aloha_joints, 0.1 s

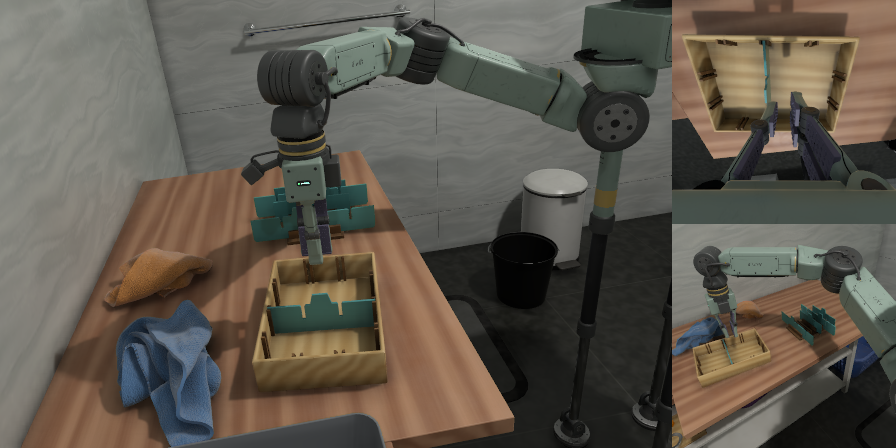R joints 24 113 -92 75 -68 94 63, 796 154 130, 0 -1 -100, -21 -98 0, 16. Torso joints 583. Camera 872 850 517, -14 -88 -45, -97 20 -10
[0.419, 1.967, -1.612, 1.305, -1.184, 1.637, 1.099, 0.13, 0.583]

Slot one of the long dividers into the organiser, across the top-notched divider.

[0.574, 1.981, -1.569, 1.400, -1.165, 1.638, 1.040, 0.13, 0.583]
